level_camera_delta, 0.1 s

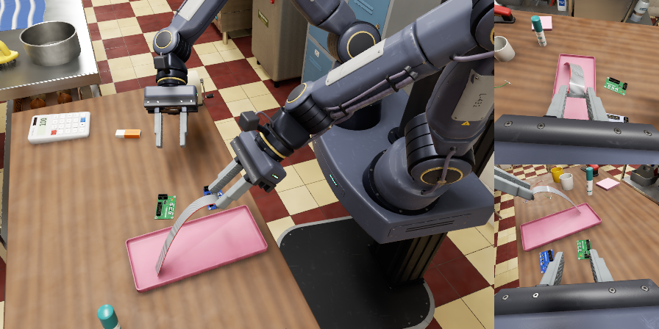R -156 595 682, 4 54 -84, -100 2 -3, 40. L -42 568 508, -69 66 -28, -37 0 93, 29. Camera 1526, 1 70 72, 100 -1 0

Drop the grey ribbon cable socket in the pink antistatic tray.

R500500500 L527542511505500487471
